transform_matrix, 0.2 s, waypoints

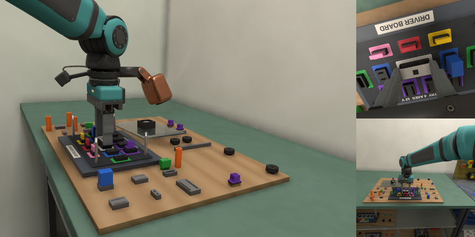R 406 406 50, 0 1 -100, -31 95 1, 44. Camera 411 -262 256, 24 94 -23, 97 -23 5
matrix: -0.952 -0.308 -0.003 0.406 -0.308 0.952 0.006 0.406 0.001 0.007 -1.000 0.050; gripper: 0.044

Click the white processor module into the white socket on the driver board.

matrix: -0.952 -0.308 0.000 0.406 -0.308 0.952 -0.001 0.406 0.001 -0.001 -1.000 0.054; gripper: 0.058
